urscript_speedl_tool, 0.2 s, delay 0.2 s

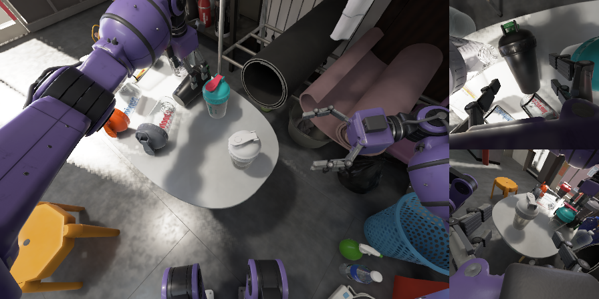R 215 421 250, -95 31 2, -4 -17 98, 127. L -136 474 571, 1 99 12, 76 7 -64, 106. Camera 1025, 0 88 47, 100 0 0

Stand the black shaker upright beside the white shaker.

speedl(in_tool([0.000, 0.000, 0.000, 0.00, 0.00, 0.00]), a=5) # right
rq_move(0) # right
speedl(in_tool([0.001, -0.002, 0.144, 0.00, 0.00, 0.00]), a=5) # left
rq_move(44) # left
